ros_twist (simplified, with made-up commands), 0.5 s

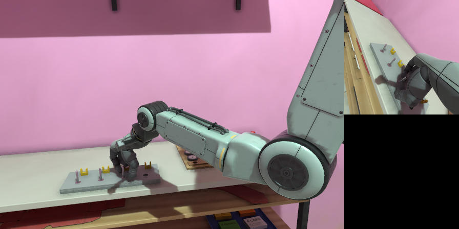R 484 -438 23, 6 -10 -99, 61 -78 11, 7, tips 22 37 129, 24 75 131, 8 52 87, -13 49 78. Base. Camera 385 254 378, -9 -97 -23, -99 10 -4

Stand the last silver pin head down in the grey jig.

twist: {linear: {x: -0.033, y: -0.005, z: 0.074}, angular: {x: 0.00, y: 0.00, z: -0.02}}
gripper: {position: 0.007}
thumb: {thumb_x: 0.000, thumb_y: 0.000, thumb_z: 0.000}
index: {index_x: 0.000, index_y: 0.000, index_z: 0.000}
middle: {middle_x: 0.000, middle_y: 0.000, middle_z: 0.000}
ring: {ring_x: 0.000, ring_y: 0.000, ring_z: 0.000}
cmd_vel: {linear: {x: 0.000, y: 0.000}, angular: {z: 0.000}}
